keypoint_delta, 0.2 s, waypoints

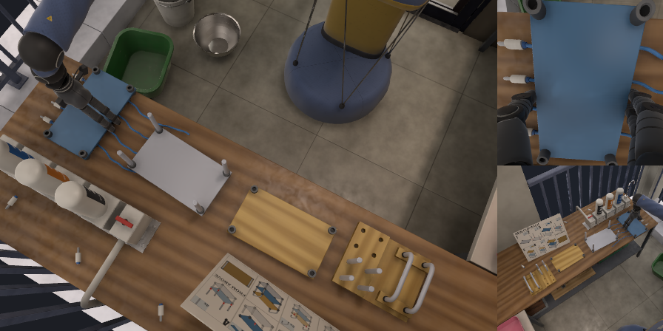R -511 1087 504, -2 100 2, 87 2 -49, 152, tips 0 -87 177, 15 92 177, -15 92 177. Base. Camera 1112, 0 96 28, 100 0 0

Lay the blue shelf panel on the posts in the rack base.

R501479501506500489492499507t500526505i500480507m500479507 B500500500
